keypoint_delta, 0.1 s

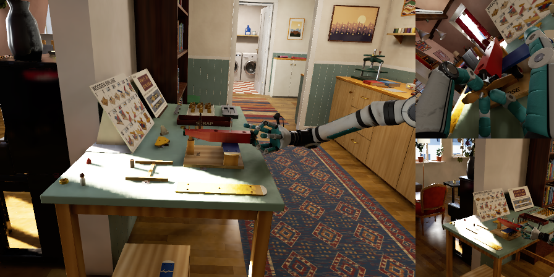R 193 365 1048, -98 -5 -20, -2 99 -11, 17, tips 0 -17 132, 90 -30 144, 9 12 132, -10 14 132, -90 -29 144. Base. Camera 455, 1 34 94, 100 -4 0

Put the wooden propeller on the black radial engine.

R500500500500491501499508499t500496501i516495490m503504501r498503500l487496492 B500500500
